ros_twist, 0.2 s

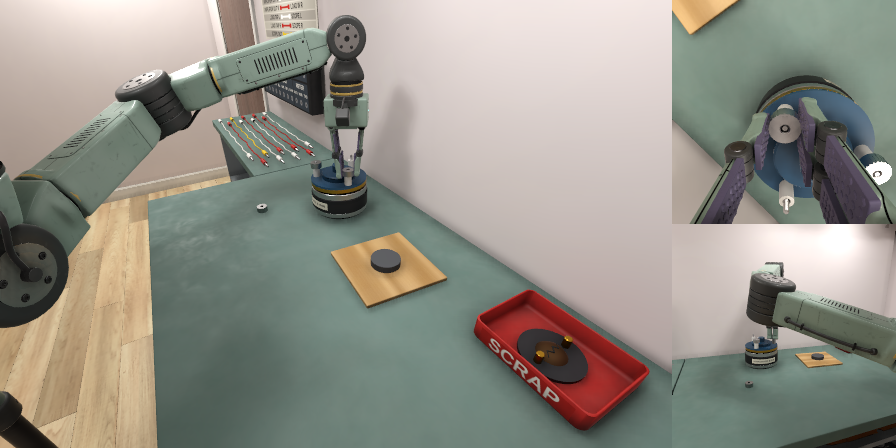R 796 -6 126, 0 0 -100, -61 79 0, 23. Base. Camera 319 -465 403, 58 61 -54, 71 -70 -4

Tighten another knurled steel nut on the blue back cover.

twist: {linear: {x: 0.001, y: 0.002, z: 0.000}, angular: {x: 0.00, y: 0.00, z: -2.09}}
gripper: {position: 0.018}
cmd_vel: {linear: {x: 0.000, y: 0.000}, angular: {z: 0.00}}
